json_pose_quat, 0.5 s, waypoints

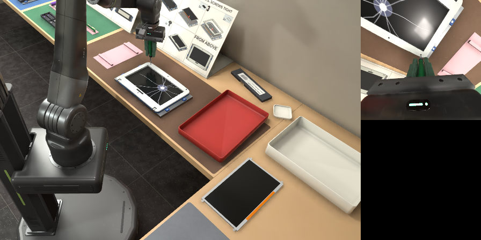R 336 404 83, 0 -1 -100, -97 23 0, 17. Base. Camera 370 -765 900, 7 69 -72, 100 -4 5
{"arm": {"position": [0.336, 0.404, 0.083], "rotation": [0.004, 0.619, -0.785, 0.003], "gripper": 0.017}, "base": [0.000, 0.000, 0.000]}

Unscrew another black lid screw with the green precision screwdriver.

{"arm": {"position": [0.335, 0.404, 0.075], "rotation": [0.003, 0.620, -0.785, 0.002], "gripper": 0.008}}
